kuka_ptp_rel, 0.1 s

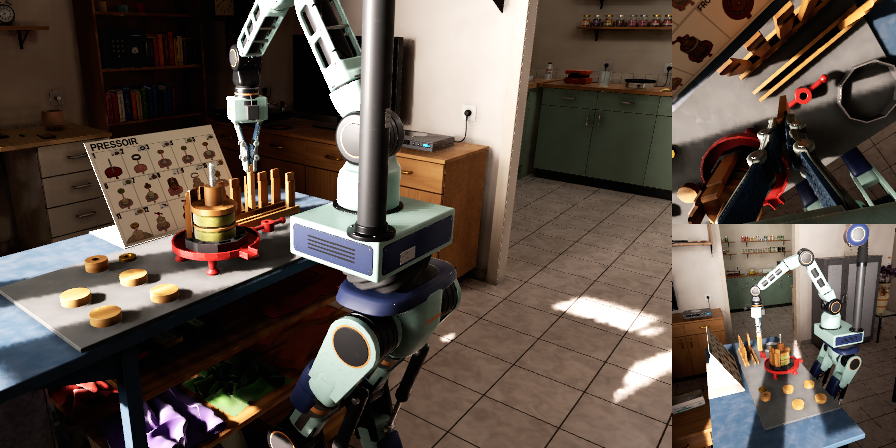R joints -3 26 -18 102 9 53 6, 506 -90 1007, 1 -1 -100, -40 -91 0, 7. Torso joints 382. Base. Camera -650 911 1363, 61 -72 -33, -76 -65 1

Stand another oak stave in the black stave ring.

PTP_REL {A1 -0.85, A2 -1.76, A3 2.15, A4 1.65, A5 -1.59, A6 -0.41, A7 -5.44}
GRIP(0.0)
